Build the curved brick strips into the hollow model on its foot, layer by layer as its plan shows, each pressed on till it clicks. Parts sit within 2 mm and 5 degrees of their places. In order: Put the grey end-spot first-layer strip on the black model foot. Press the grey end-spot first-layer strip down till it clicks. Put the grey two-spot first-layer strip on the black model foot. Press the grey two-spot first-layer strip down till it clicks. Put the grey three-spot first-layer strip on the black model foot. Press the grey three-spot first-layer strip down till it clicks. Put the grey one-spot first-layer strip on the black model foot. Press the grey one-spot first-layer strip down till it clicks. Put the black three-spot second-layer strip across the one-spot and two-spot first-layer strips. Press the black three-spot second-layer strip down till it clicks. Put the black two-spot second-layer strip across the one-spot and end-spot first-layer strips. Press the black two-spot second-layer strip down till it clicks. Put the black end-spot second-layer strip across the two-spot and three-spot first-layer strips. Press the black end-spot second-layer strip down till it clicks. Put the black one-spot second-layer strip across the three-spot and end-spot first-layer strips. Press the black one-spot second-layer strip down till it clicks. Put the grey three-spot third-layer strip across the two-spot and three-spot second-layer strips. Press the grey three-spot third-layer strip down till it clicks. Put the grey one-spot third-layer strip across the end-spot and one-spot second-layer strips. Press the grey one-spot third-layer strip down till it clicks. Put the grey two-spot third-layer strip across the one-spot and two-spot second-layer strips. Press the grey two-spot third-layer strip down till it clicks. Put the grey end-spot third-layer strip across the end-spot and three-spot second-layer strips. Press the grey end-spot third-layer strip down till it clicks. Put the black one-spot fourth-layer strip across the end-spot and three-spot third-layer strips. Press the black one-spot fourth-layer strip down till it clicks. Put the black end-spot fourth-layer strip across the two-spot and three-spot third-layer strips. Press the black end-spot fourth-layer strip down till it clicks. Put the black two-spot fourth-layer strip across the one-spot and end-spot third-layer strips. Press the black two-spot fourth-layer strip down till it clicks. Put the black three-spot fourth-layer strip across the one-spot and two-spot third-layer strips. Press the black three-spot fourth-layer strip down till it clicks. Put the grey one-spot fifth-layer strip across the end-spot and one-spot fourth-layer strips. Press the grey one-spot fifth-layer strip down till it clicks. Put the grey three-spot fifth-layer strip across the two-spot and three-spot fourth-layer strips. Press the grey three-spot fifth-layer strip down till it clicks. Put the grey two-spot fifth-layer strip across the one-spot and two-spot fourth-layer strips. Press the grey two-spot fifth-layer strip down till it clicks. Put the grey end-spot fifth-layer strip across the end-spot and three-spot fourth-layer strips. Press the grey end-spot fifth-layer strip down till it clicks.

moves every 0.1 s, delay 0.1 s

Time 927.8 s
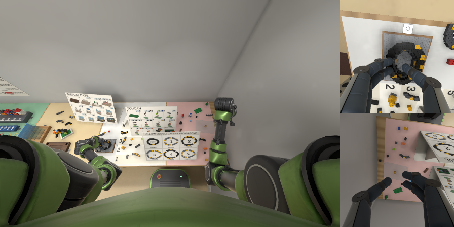C559 R583674336500600500402500479023t500479646i512519647m488519647e555656255 L354744314500600498498502600019t500519646i512482646m488483647e423654256 E500559

L500513499
L500516499
L500518500i500500501m500500501
L500518500
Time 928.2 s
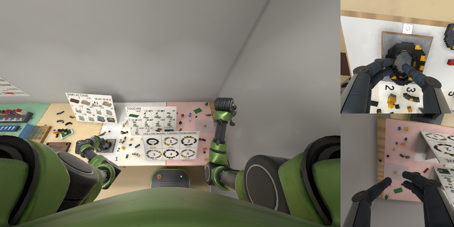C559 R582675337500600500402500479023t500479646i512519647m488519647e553656257 L352745315499600497498503600019t500519646i512483645m488483645e420654258 E500559

L500516500i500499503
L500510500m500499503
L500504500m500498504
L500502500i500498504
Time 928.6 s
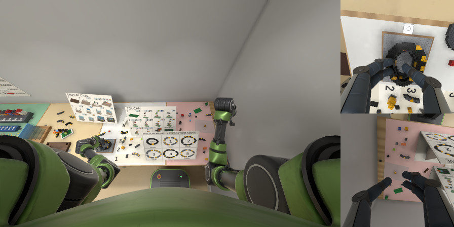C559 R582675337500600501402500479023t500479646i512519647m488519647e552656257 L352745315499600497498503600018t500519646i512484645m488484644e418654259 E500559

L501502500m500498503
L501507499
L501512498
L501516498
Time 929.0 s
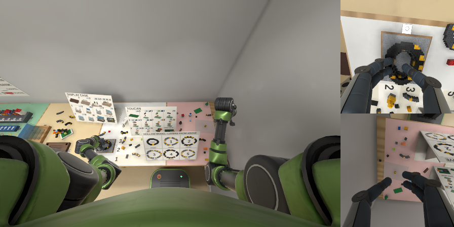C559 R583674336500600500402500479023t500479646i512519647m488519647e554656256 L353744314499600497498503600020t500519646i512482648m488482647e421654257 E500559

L500519498
L500519499501500499500
L500518499
L500512500i500498502
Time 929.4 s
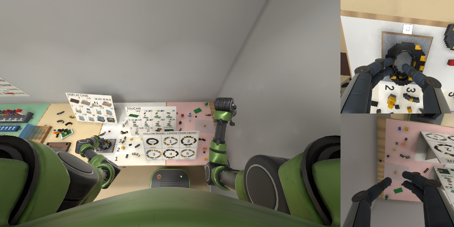C559 R582675337499600501402500479023t500479646i512519647m488519647e552656257 L352745315499600497498503600018t500519646i512483646m488483646e418654259 E500559

L501505500
L501500499
L501497497
L501496489m500498502
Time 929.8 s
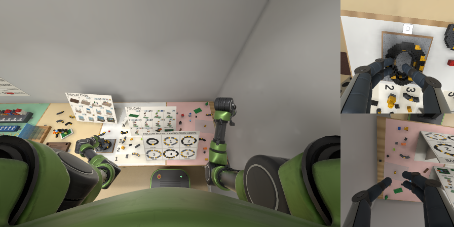C559 R582674337500600500402500479023t500479646i512519647m488519647e554656256 L353744315500600497498503600019t500519646i512483647m488483647e420654257 E500559

L501496483m500498501
L501496483
Li500499500m500498500
Li500500499m500501499
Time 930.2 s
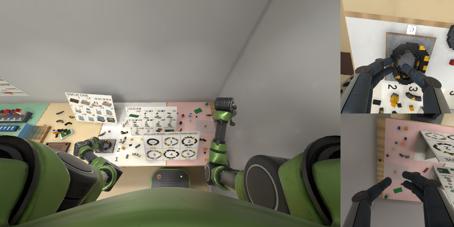C559 R583674336500600500402500479023t500479646i512519647m488519647e555656255 L354743310500600498498502600020t500519646i512482648m488482648e424655254 E500559

Lm500501498
Li500501499
hold
L502495499501503501500t500503500i500497500m500497500
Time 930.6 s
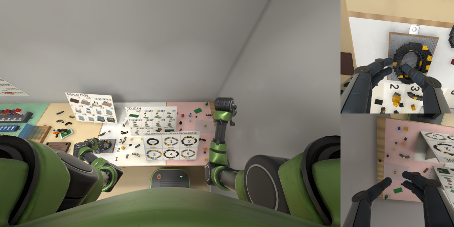C559 R583674336500600500402500479023t500479646i512519647m488519647e554656256 L354743310500600498498502600019t500519646i512482647m488482647e424655254 E500559

L504488498501507501500
L510482497502516502500
L517480497502527502500
L526483496502538503500
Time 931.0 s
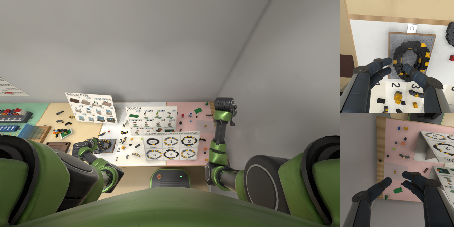C559 R583674336500600500402500479023t500479646i512519647m488519647e555656255 L355740309499600499505501600024t500521646i512480647m488480647e426655253 E500559

L533487495502545503500
L537492494502548504500
L540496493502550504500
L540498493501550505500
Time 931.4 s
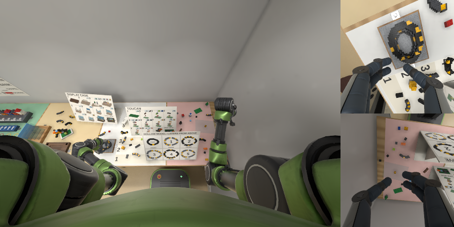C559 R583674336500600500402500479023t500479646i512519647m488519647e554656256 L364736308495600502549500587025t500522646i512479647m488480647e431656251 E500559

L541500493501550505500
L540500494500550505500
L540500493500550506500
L540500494500550506500
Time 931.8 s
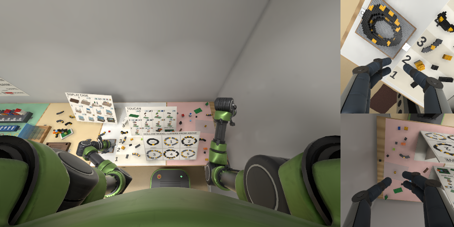C559 R583674336500600500402500479023t500479646i512519647m488519647e554656256 L377735306491599508588504547025t500522646i512479647m488480647e436657248 E500559

L540500493500550507500
L540499493499550507500
L540499493499550508500
L540500493499549508500
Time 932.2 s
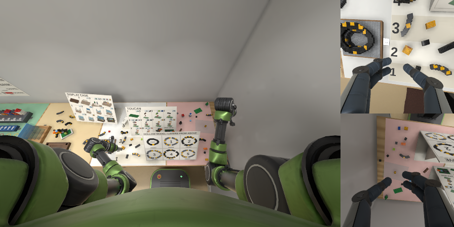C559 R583674336500600500402500479023t500479646i512519647m488519647e554656256 L390735305489598513599513492025t500522646i512479647m488480647e442657244 E500559

L540500493500549508500
L539500493499549508500
L540500493498550508500
L539501493497550507500
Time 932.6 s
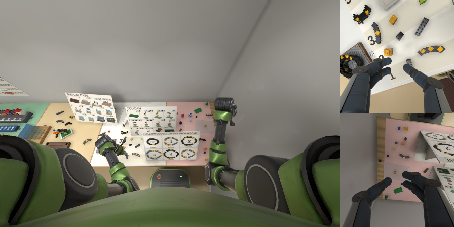C559 R583674336500600500402500479023t500479646i512519647m488519647e554656256 L403735303488597519578521441025t500522646i512479647m488480647e448657237 E500559

L539502493495550506500
L537507494493549504500
L534513495490549503500
L527519497488545501500
